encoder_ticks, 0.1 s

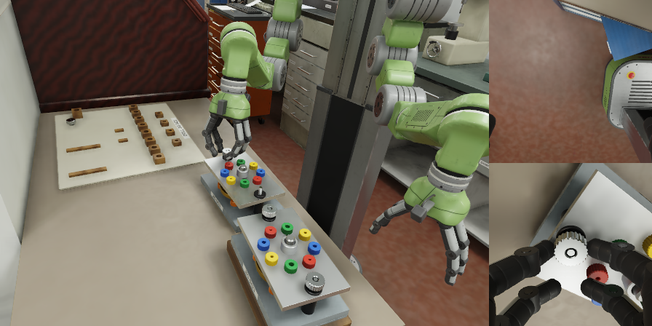R joints -30 -6 52 78 119 148 35, 473 24 96, 17 8 -98, -41 91 0, 24, tips 18 -19 147, 18 21 147, -18 16 145, -18 -16 145. L joints 44 -22 74 62 117 151 163, 358 467 73, 0 0 -100, 0 -100 0, 126, tips 18 74 147, 18 -74 147, -18 -74 147, -18 74 147. Torso joints 759. Base. Camera 913 590 520, -57 -63 -53, -77 64 7
1708,1974,2643,2931,3404,3727,2451,24,18,-19,147,18,21,147,-18,16,145,-18,-16,145,2551,1798,2892,2750,3380,3769,3901,126,18,74,147,18,-74,147,-18,-74,147,-18,74,147,759,0,0,2048

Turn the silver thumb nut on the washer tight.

1693,1988,2628,2939,3329,3763,2617,9,18,-15,146,18,14,144,-18,14,144,-18,-14,145,2551,1796,2900,2747,3376,3774,3897,126,18,74,147,18,-74,147,-18,-74,147,-18,74,147,756,0,0,2048
